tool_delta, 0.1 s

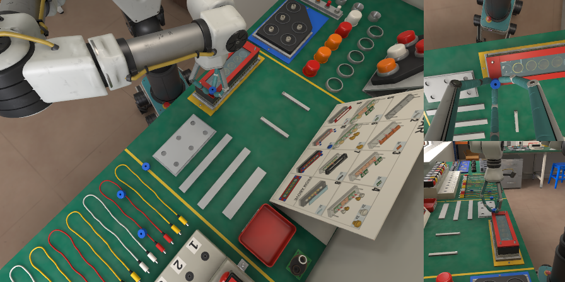R -5 618 408, 0 100 0, 98 0 21, 20, tips 0 -14 199, 16 9 199, -14 9 199. Base. Camera 1483, -1 93 36, 100 1 0

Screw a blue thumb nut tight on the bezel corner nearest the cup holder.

R502500500500500569485t500506498i489495496m511494496 B500500500
